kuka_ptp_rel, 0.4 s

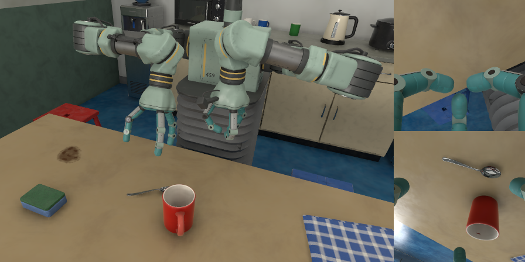R joints 101 24 -91 109 -135 107 131, 526 -64 902, 37 1 -93, -16 98 -6, 125, tips 0 -70 146, 61 35 147, -61 35 147. L joints 101 30 -81 107 -121 126 -56, 451 115 934, -1 0 -100, 0 -100 0, 16, tips 0 18 132, 13 -8 132, -13 -8 131. Torso joints 224. Camera 1044 238 1301, -81 -28 -52, -35 93 5

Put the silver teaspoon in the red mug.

R: PTP_REL {A1 1.96, A2 13.34, A3 1.06, A4 9.83, A5 6.57, A6 2.87, A7 -5.32}
R: GRIP(125.2)
L: PTP_REL {A1 -4.35, A2 -12.57, A3 -1.51, A4 -14.52, A5 -4.81, A6 -3.00, A7 -1.17}
L: GRIP(19.3)
